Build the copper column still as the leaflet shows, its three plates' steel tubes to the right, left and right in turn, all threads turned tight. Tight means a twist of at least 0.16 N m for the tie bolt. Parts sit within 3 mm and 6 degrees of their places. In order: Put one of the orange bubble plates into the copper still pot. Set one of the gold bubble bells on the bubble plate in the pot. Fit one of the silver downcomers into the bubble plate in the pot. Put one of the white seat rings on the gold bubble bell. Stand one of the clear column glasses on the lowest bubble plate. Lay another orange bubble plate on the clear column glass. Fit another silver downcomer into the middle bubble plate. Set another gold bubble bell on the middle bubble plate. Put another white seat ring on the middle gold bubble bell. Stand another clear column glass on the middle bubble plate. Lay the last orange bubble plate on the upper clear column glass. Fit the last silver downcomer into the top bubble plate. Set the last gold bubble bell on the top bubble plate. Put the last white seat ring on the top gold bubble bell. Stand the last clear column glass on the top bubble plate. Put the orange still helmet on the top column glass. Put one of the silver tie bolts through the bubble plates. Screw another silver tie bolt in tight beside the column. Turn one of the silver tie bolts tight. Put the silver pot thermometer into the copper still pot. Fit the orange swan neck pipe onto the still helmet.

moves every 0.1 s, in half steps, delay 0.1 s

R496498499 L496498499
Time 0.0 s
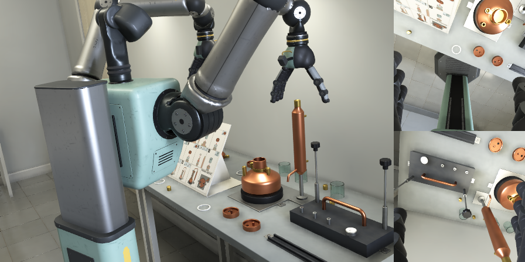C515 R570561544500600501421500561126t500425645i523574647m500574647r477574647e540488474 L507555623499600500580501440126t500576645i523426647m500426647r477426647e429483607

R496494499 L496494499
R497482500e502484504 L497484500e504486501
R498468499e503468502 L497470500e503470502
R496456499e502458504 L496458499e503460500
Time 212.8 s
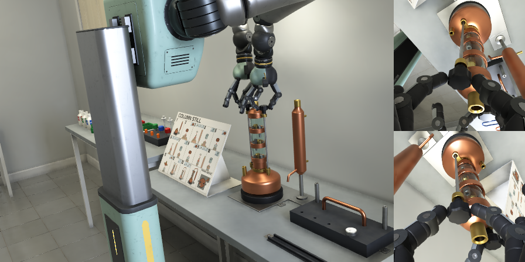C515 R552578605495598520400497491028t500476644i523579644m500521646r477578644e590481532 L539579626498598479600504508028t500524645i523418644m500478647r477422645e490478685

R500498500500388500500e495484511 L495498497500388500500
R500498500500388500500 L495500497500386500500
R501498503500390500500 L495500497500390500500
R499500502500392500500e482474553 L496498495499392502500
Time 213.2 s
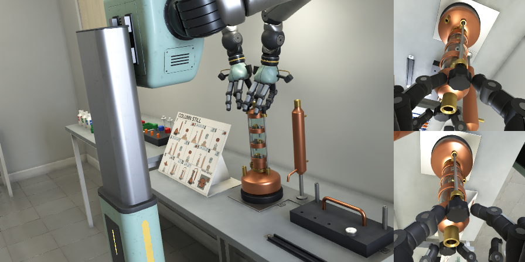C515 R553578606482598510441497419029t500474645i523582643m500521646r477580644e589478533 L538579626515598485559503581029t500524645i523418643m500478646r477422645e484483689

R498498499500406500500 L498498496499406502500
R498498499500448500500 L499498497500448500500
R499498497500484500500 L498500496500484500500
Lm500501500
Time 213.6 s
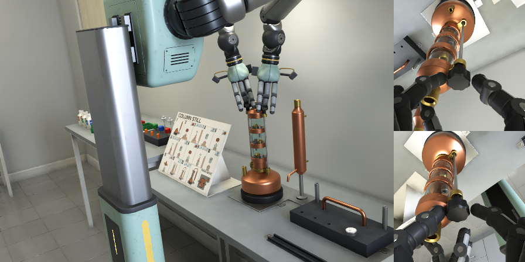C515 R553578606479598498491497400029t500474645i523582643m500521646r477580644e585473543 L538579626520598495510503599029t500524645i523418643m500477646r477422645e487484687

hold
Rt500499500i500521486m500500501r500522485 Lt500498500i500479486m500501501r500475484
R497500498500500500500t500501500
Rt500506499i500514490m500493499r500516490 L499498497500502500500t500493498i500486490m500510497r500483488
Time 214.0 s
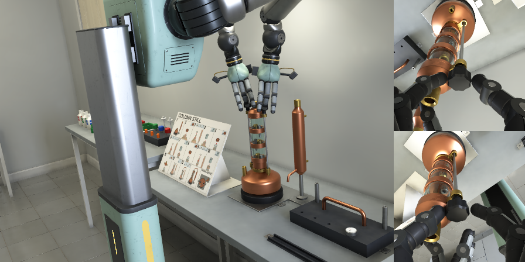C515 R553578606479598499492497400030t500473645i523592637m500521646r477591638e585473543 L538579625520598495509504599029t500524645i523407637m500478647r477409639e488484687

Rt500512497i500500499m500484494r500500501 Lt500487496i500500499m500519493r500498498
R498498499500516500500t500517494i500495504m500477490r500494505 L498498499501514498500t500483494i500506505m500524490r500505504
R498498496500556500500i500494505 L500498500501554498500i500506505r500506504e486494507
R496498495500592500500t500517494i500494505m500477490r500494505 L500498500500592500500t500483494i500505503m500525490r500504503
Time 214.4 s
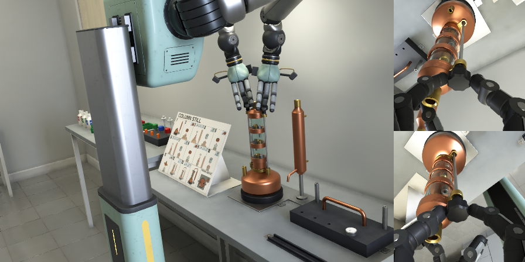C515 R553579606479598500481496402024t500476644i523597634m500518645r477596635e586474542 L538579626520598493520503598024t500521644i523405636m500480646r477406636e487484688

R497498493500606500500i500493505r500493504e517526452 L500496500500608500500t500484494i500504503r500503502
R496496495501610498500i500493504r500493504 L500496500501610498500i500503502e499490497
R496496495501612498500i500494504r500493504 L500496500501612498500i500505503
R496498495500612500500i500493504r500493504 L500496500501612498500i500503502r500499499e526476479
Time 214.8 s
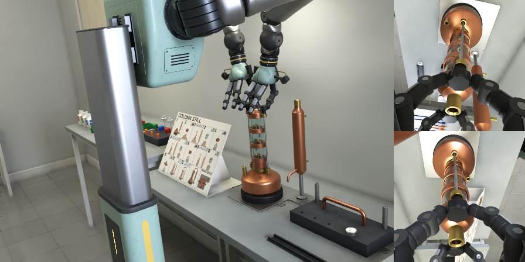C515 R552579606486598516416497446023t500476644i523589640m500518645r477588640e589479532 L539579626508598481585503553024t500521644i523410639m500480646r477413641e484482689

R496498495500610500500i500493504r500493504 L500496500500610500500i500503502
R496496495498610499500i500496502r500493503 L501496498500610500500
R498496496498578499500i500497501r500495502 L500496500501578498500
R498496496500536500500 L498496499501536498500
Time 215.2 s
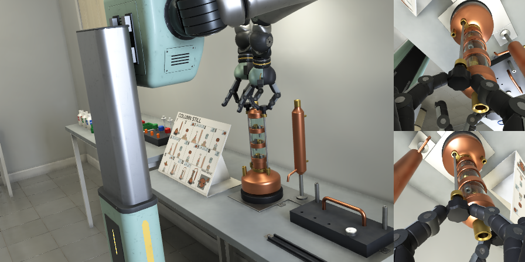C515 R552579606501598521403496522023t500477644i523582643m500518646r477580644e590483533 L539579626491598480597504476024t500521644i523413642m500480646r477416643e492477683

Ri500497501
Ri500497501
R497498498500500500500
hold
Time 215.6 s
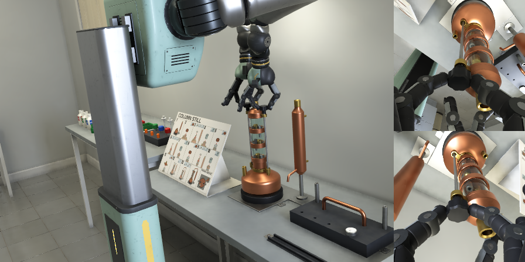C515 R552579606503598522405496531023t500477644i523579644m500518646r477578645e589483535 L539579626490598481595504468024t500521644i523414642m500480646r477416643e494476681

hold
hold
hold
R497498498500500500500
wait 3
R498498496498496499500t500511497m500484494 L497496501500498500500t500489496m500516494r500497498
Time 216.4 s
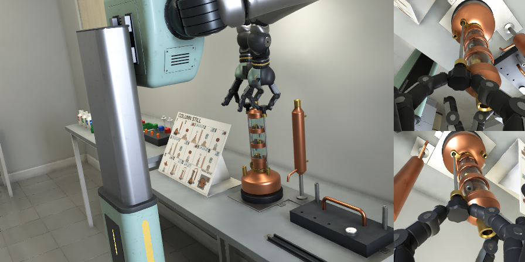C515 R552579606502598522405495532023t500477644i523578645m500518646r477578645e589483535 L539579626490598482595504468024t500521644i523414642m500480646r477416643e494476681

R499496494499488497500t500503499m500496499 L497496501500490500500t500497499m500504499r500499500
R499496494499452497500t500499500m500501500e499482487 L496496499500454500500t500501500m500499500
R501498496498412499500 L494496498500414500500
R501498498500394500500t500499500 L494498498500394500500t500501500e460526536
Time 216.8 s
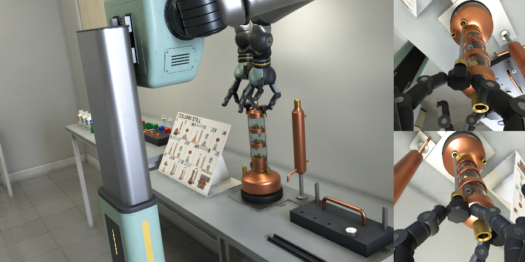C515 R552578606498598521400497507027t500476644i523578645m500520646r477578645e589482534 L539579626495598480600504491027t500523645i523414642m500478647r477416643e492477683

R500498500500388500500 L494500498500388500500m500499500r500501501
R502498501500388500500e495486516 L495500497500388500500t500501500i500497498r500497498
R502498501500388500500 L495500497500388500500
R500498500502388501500e484474542 L495498497500388500500e503510499
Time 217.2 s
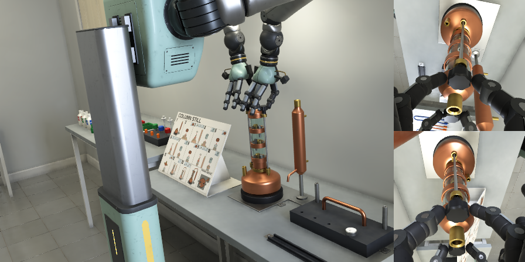C515 R553578606483598513428497431028t500474645i523578645m500520646r477578645e589479532 L539579626512598483573503568029t500524645i523413641m500477647r477415643e484483689

R500500500502388501500t500501499 L496500495500390500500
R500498500500412500500 L499498494500412500500
R498498499500456500500t500502499 L498498496498454499500i500499499r500495497
Li500495496r500491494
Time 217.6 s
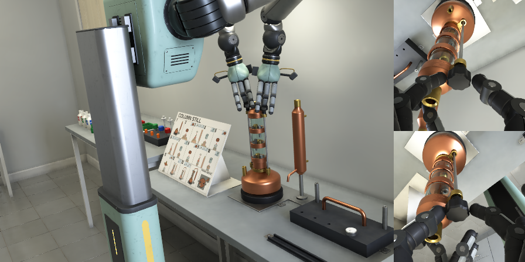C515 R553578606479598499490497401028t500474644i523578645m500520646r477578645e586474542 L539579625521598495512503599030t500524645i523411640m500477647r477416643e487484688

Li500493495r500490493
R498498496500500500500 Lr500493495
Lr500494496
Rt500502500 Li500496497r500492494
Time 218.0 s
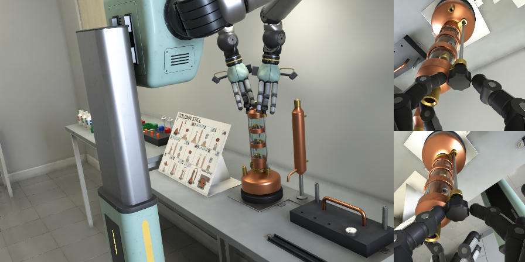C515 R553578606479598499492497400028t500474644i523578645m500520646r477578645e585473542 L538579626521598495510503599030t500524645i523404635m500477647r477409639e487485688

Rt500499501i500524484m500499501r500524485 Lt500497500i500493494m500503500r500489491
Rt500504499i500523486m500493498r500523486 Lt500498499m500503499
Rt500511497i500513492m500483494r500512492 L499500497502502501500t500493498i500498498m500511497r500497497
R498500499t500517494i500495503m500477489r500498502 Lt500487496i500503502m500520493r500502502
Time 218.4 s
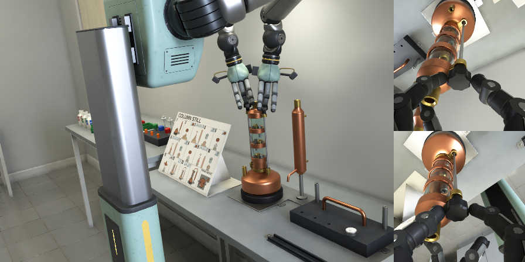C515 R553578606479598499492497400026t500474644i523598633m500518646r477598633e585473542 L538579626521598495510503599027t500523645i523399631m500478646r477399631e487485688

R498500499498522499500t500516495i500494505m500478491r500494505 L498498499500522500500t500484494i500506505m500525490r500506505e496484499
R497498498499564497500t500517495i500493504m500478491r500493505 L500498500500562500500i500506505r500507505
R498498496501596498500i500493504m500478490r500494504 L499498502500594500500t500483494i500505503m500524490r500507505e478488512
R496498495500608500500t500516495i500493504m500477490e517524452 L499496502500608500500i500504503r500505504
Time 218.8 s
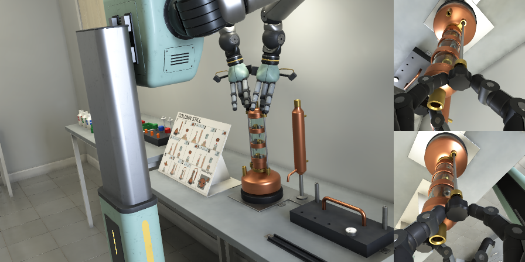C515 R552578606480598505460497408024t500476644i523591638m500517646r477591639e587475539 L538579625517598489541503591024t500522644i523407637m500480646r477407637e486482688

R496498495500610500500i500493504 L502496501500612500500i500503502r500507504
R496498495500614500500 L502496501500614500500i500505503
R498498496500612500500i500493504e503514495 L500496500501612498500i500503502e529478478
R498498496498612499500 L500496500501612498500i500503501r500505503
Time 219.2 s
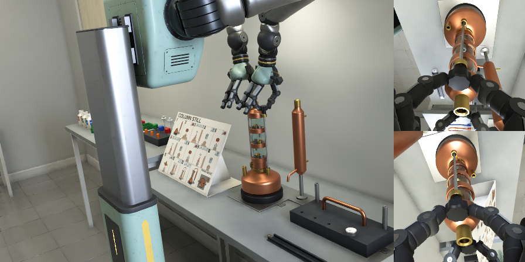C515 R552578606490598519405496468024t500476644i523583643m500517646r477584643e590480531 L539579626503598479595504531024t500522644i523412641m500480646r477414641e486480687

R498498496499608497500 L500496500500606500500i500502501r500505503
R498498496501570498500e497514519 L500496500500568500500
L498496499500528500500i500504502r500502501e514490485
R501498496498504499500
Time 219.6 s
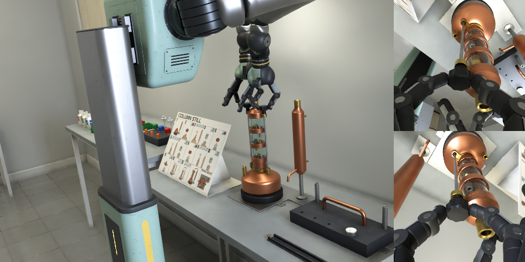C515 R552578606503598522405496530023t500477644i523579645m500518646r477584643e589482535 L539579626490598481595504469024t500522644i523414642m500480646r477419644e493475681

L497496501501500498500
Li500503502r500501500
R498498499500500500500
hold
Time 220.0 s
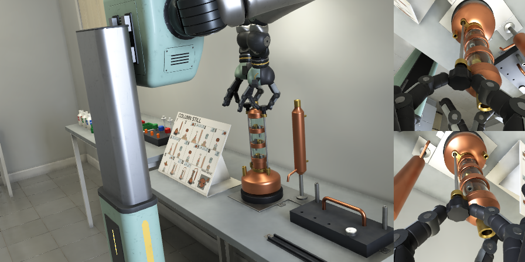C515 R552578606503598521405496531023t500477644i523579645m500518646r477584643e589482535 L539579626490598481595504468024t500522645i523418644m500481646r477420644e494474681

Li500500499r500502501
hold
R498498499500500500500
Li500503501
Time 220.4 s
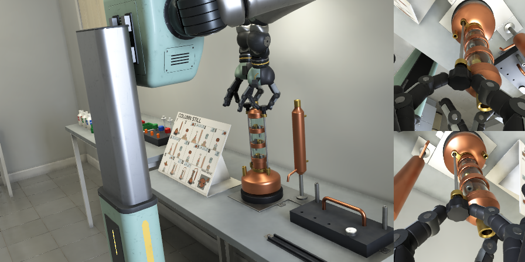C515 R552578606503598521405496531023t500477644i523579645m500518646r477584643e589483535 L539579626490598481595504468024t500522645i523419644m500481646r477422645e494474681

hold
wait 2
R498498496498498499500t500508498i500499500m500486495r500503499 Lt500490497i500499500m500513495
R499498494498490499500t500501500i500499500m500498500r500501500 L498496499500490500500t500499500i500499500m500501500
R501500496498454499500t500499500i500501500m500501500e502488487 L497496501500452500500t500501500m500499500
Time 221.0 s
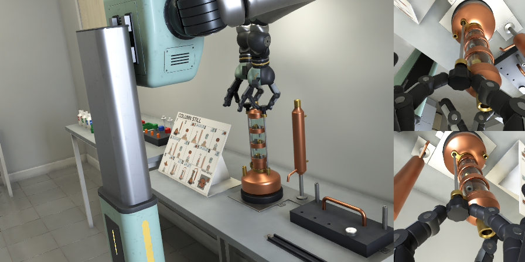C515 R552578606503598521405496530024t500477644i523578645m500518646r477585643e589482535 L539579626490598481595504468024t500522645i523422645m500480646r477422645e494474681

R501500496500414500500i500501500r500498501 L496498499500414500500
R501498498502392501500t500499499m500500499e500490481 L494500498500394500500t500501500m500500499
R500498500500390500500t500499500r500498501 L495500497500390500500t500501500
R500498500500388500500t500499500i500504498m500501500r500502499 L495498497500388500500e477516516
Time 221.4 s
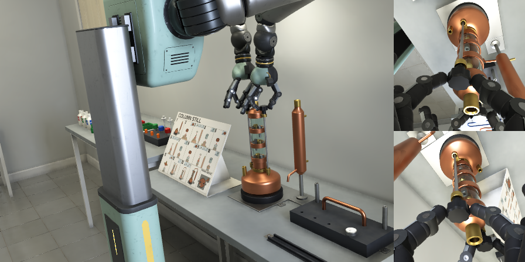C515 R552578606492598519403496477028t500475644i523579645m500520646r477584643e590480531 L539579626501598479597504522028t500524645i523421645m500478646r477422645e487479687

R500498500502388501500m500501500r500502499e489480528 L495498497499388502500
R500498500502388501500r500502499 L496498495499390502500
R500498500500390500500r500503498 L496500495500392500500m500501500e516522494
R500500500500412500500 L496500495500410500500
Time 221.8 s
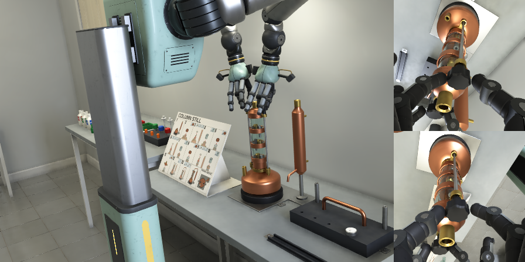C515 R553578606480598507453497412030t500474645i523582643m500521646r477585642e588476536 L538579626516598487548504587029t500524645i523421645m500478646r477422645e485482689

R498498499500456500500r500502499 L497498498500454500500
R498498499500488500500 L499498497500488500500
hold
hold
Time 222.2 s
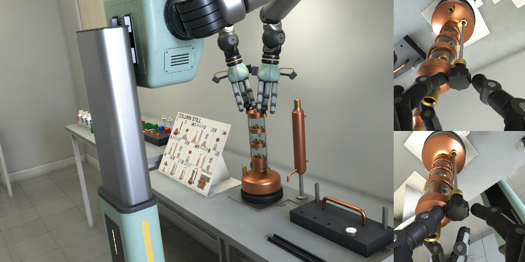C515 R553578606479598498492497400030t500473645i523583643m500521646r477588641e585473543 L538579626520598495509504599029t500524645i523421645m500478646r477422645e487484687

Rt500502500i500520486m500498500r500514488 Lt500497500i500476484m500502500r500475484
Rt500501500r500514489 L498498499502502501500t500497499m500503499
Rt500506498i500512491m500490497r500510492 Lt500491497i500485490m500513496r500485490
R498498496500510500500t500512496i500499500m500482493r500497502 L497498498500508500500t500485495i500503502m500522492r500499499
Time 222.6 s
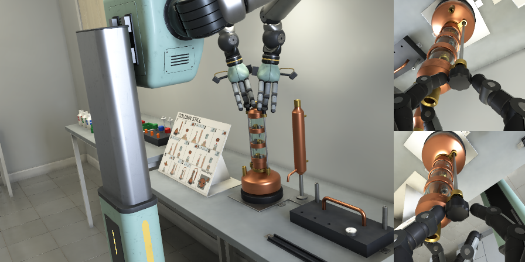C515 R553578606479598498492497400028t500474645i523597634m500520646r477597634e585473543 L538579625520598495510503599028t500523645i523405635m500478646r477404635e488484687

R498498496500548500500t500516495i500494505m500477490e510510478 L498498499500546500500t500484494i500506505m500524490r500506504e487490508
R496498495501586498500i500494505r500494505 L499498502500586500500t500483494i500506505m500524490r500506504
R496498495501604498500t500517495i500493505m500478491r500493505 L499496502500606500500i500507504r500504503e481488511
R496498495500610500500i500493505r500493504 L500496500498610499500i500507504r500501501
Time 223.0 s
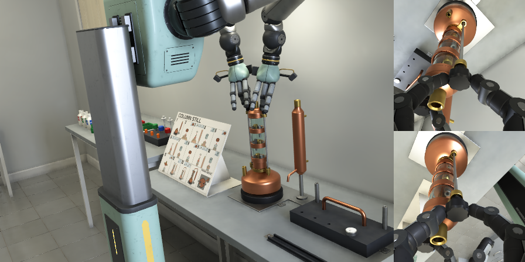C515 R552578606480598506458497409024t500476644i523595635m500517645r477595635e587475538 L538579626516598489543503590024t500522644i523406636m500480646r477409639e486483688

R496498495500612500500i500493504r500493504e508522477 L500496500498612499500i500507504
R496498495498614499500i500493504r500493504 L500496500501614498500i500507504
R496498495498612499500m500477490r500493504 L500496500501612498500i500507504
R495498497501608498500i500495503r500493504 L500496500500608500500i500507504r500501500e541470463
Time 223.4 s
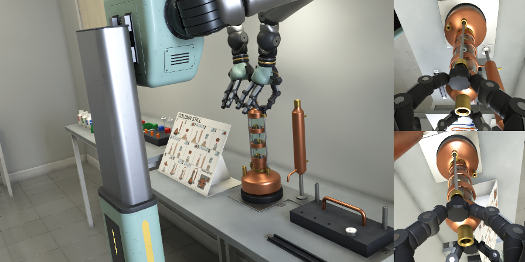C515 R552578606491598519404497471024t500477644i523586641m500518646r477587641e590480532 L539579626502598479596504528024t500521644i523414641m500480646r477411640e487479687

R495498497501588498500t500515495i500495502r500494503 L500496500500588500500
R498498496500544500500 L498496499501544498500
Li500502501r500504502
Ri500497501r500498501 Li500501500r500506503
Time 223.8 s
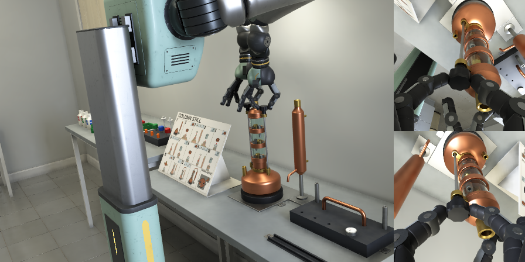C515 R552578606503598521405496530024t500477644i523580644m500518646r477579645e589482535 L539579626490598481595504469023t500522644i523421645m500480646r477412640e494475681

L497496501500500500500
Lr500505503
Lr500505502
R497498498500500500500 L497498498
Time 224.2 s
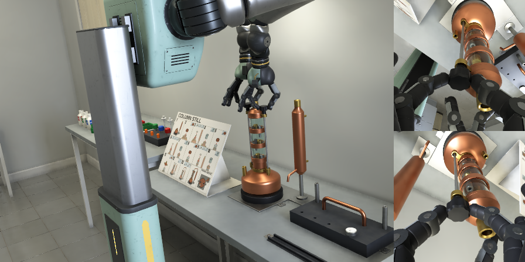C515 R552578606503598521405496531024t500477644i523578645m500518646r477578645e589482535 L539579626490598481595504468023t500522645i523422645m500481646r477418643e494475681

hold
L498498499500500500500
hold
R497498498500500500500 L497498498
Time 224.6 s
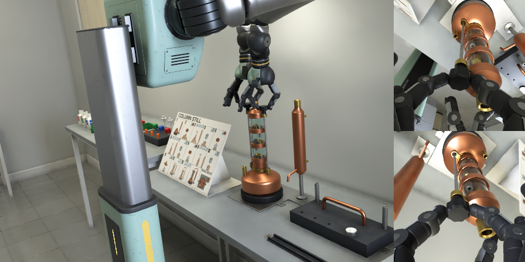C515 R552578606503598522405496531024t500477644i523578645m500518646r477577645e589482535 L539579626490598481595504468023t500522644i523422645m500481646r477422645e494475681

hold
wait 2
R498498496498498499500t500512496m500482493 L498496499500498500500t500488496m500518494
R499498494498490499500t500504499m500494498 L497496501500490500500t500496499m500506498
R501498496498452499500t500499500m500500501e502488487 L497496501500454500500t500501500m500500499
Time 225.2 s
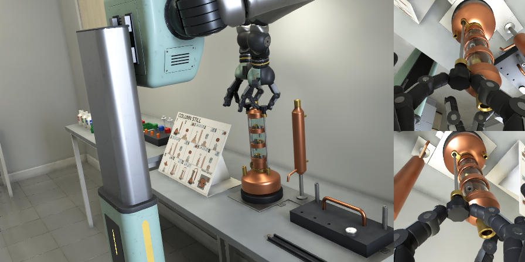C515 R552578606503598521404496529024t500477644i523578645m500518646r477577645e589482535 L539579626490598481595504469024t500522645i523422645m500480646r477422645e494475681

R501498496500414500500m500501500 L496496499502414501500m500499500
R501498498500392500500t500499500e503486478 L494498498502392501500t500501500
R501500498500384500500t500499500m500500499 L494500498500384500500e465526527
R502498501500384500500i500502499r500502499 L494500498500384500500
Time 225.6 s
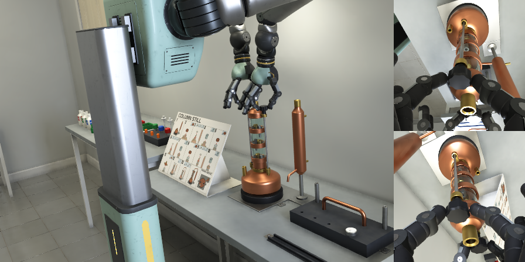C515 R552579605490598518406497465028t500475645i523578645m500520646r477577645e589480532 L539579625503598480594504533028t500524645i523422645m500478646r477422645e488479686

R501498503500386500500 L495498497500386500500
R499498502502388501500e483476544 L496500495500388500500
R500498500499390502500 L496498495500390500500
R500498500500414500500 L496498495500414500500
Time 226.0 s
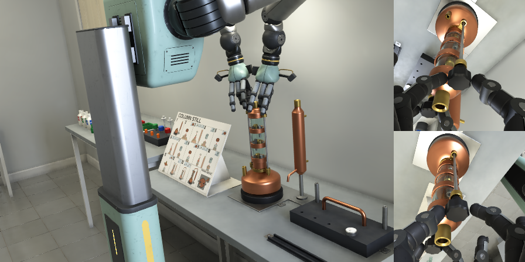C515 R553578606480598504465497406029t500474645i523579644m500520646r477579645e587475537 L538579626518598489536503593028t500524645i523422645m500478646r477422645e485483689

R498498499500462500500 L499498497500462500500
R498498496500490500500 L499498497500490500500
hold
Rt500501499 Lm500501499
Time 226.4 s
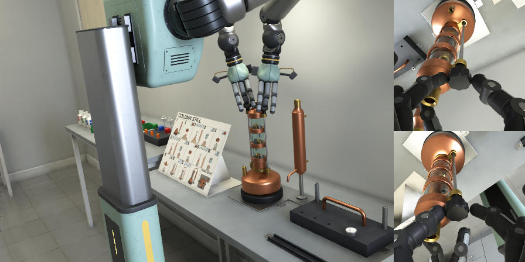C515 R553578606479598498492496400029t500473645i523579644m500520646r477579645e585472543 L538579625520598495510503599028t500524645i523422645m500478646r477422645e488484687

R498500499t500500501i500523485m500498501r500524484 Li500475484m500501500r500475484
Rt500500501m500496501 Lt500490497i500478486m500514496r500478487
R498498499502500501500t500499500 L499500497500502500500t500481493i500489493m500527489r500489493
Rm500494500 Lt500475489i500504503m500536482r500504503
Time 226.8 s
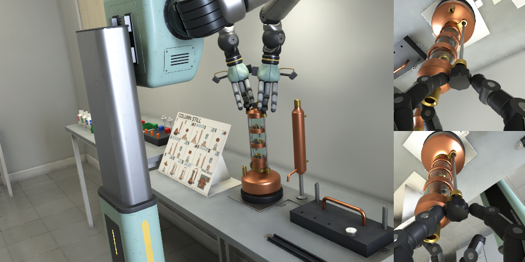C515 R553578606479598498492496400028t500473645i523598632m500519647r477599632e585472543 L538579625520598495510503599025t500522645i523403634m500480646r477402633e488484687

Rt500510497i500501500m500486495r500499500
Rt500520494i500497503m500474487r500494505 Lt500476489i500507504r500507504
R498500499501522498500t500527489i500494505m500464478r500494505 L498498499500524500500i500507504r500507504
R497498498501562498500t500525490i500494505m500465479r500494505 L500498500500568500500t500476490i500507504r500507504
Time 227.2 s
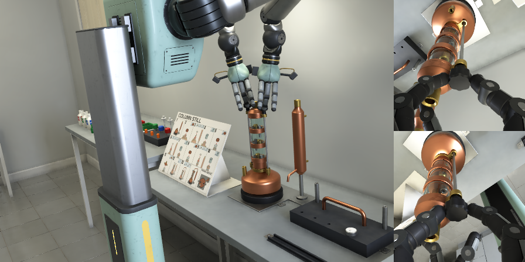C515 R553578606479598499490497401023t500475645i523600631m500516647r477599632e585472543 L538579625520598494513503599023t500522644i523410639m500481646r477410639e488484687

R498498496500590500500t500525490i500494505m500464479r500494505e517526459 L500498500501596498500i500507504r500507504
R498498496500598500500i500494505r500493505 L500498500501604498500i500507504r500507504
R498498496500600500500i500493505r500493504 L500498500500606500500i500506503r500507503
R498498496500600500500r500493504e507518478 L502496501500608500500
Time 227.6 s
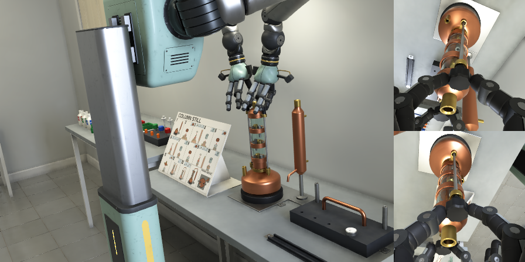C515 R552578606483598512431497428022t500476644i523593637m500516647r477591638e588477535 L538579626511598483574504567023t500521644i523418643m500481646r477418643e484484689

R498498496500598500500r500493504 L500496500501606498500i500503501r500503501
R498498496498600499500i500496502r500493504 L500496500501606498500e537474469
R498498496498580499500i500496502r500493504 L500496500500584500500
R499498497501536498500i500496502r500494503 L500496500500538500500
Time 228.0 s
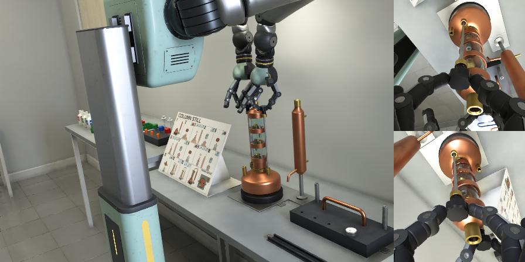C515 R552578606495598521400496493022t500476644i523587641m500516647r477583643e590481532 L539579626495598480600504495023t500521644i523422645m500481646r477422645e489480685

Ri500495502
R501498496
Ri500495502
Rt500513496i500499500m500480492 Lt500487496m500519493
R501498496498498499500t500499500i500503499m500499500r500501500 L498496499501500498500t500501500m500501500
R501498496498476499500m500501500 L497496501501476498500m500499500
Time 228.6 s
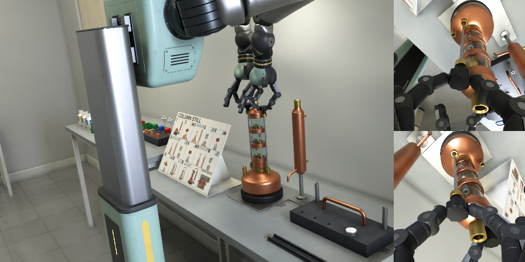C515 R552578606497598522400496502023t500476644i523580644m500517647r477578645e590481532 L539579626493598480599504485023t500522644i523422645m500481646r477422645e492479684

R501498496498438499500t500499500e499490494 L496498499500434500500
R501498498500412500500t500499500 L494500498500406500500t500500499m500500499e465518527
R502498501500404500500t500499500m500500499r500499500 L495500497500398500500t500501500i500498499r500498499
R500498500500404500500t500498500 L495498497500396500500
